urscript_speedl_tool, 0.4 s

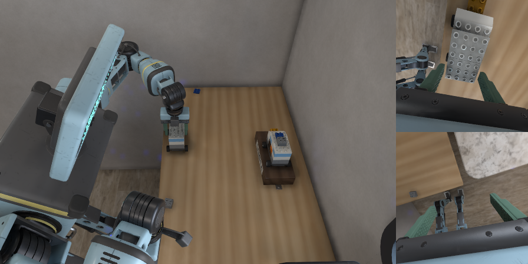R -108 770 295, 0 100 0, -6 0 -100, 110. L -89 950 862, 0 100 0, 100 0 2, 69. Base. Camera 1066, 0 74 67, 100 0 0

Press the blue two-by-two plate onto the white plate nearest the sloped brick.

speedl(in_tool([0.000, 0.000, 0.000, 0.00, 0.00, 0.00]), a=5) # right
rq_move(0) # right
speedl(in_tool([0.118, 0.030, -0.062, -0.03, 0.11, 0.06]), a=5) # left
rq_move(94) # left
set_base([0.000, 0.000, 0.000])
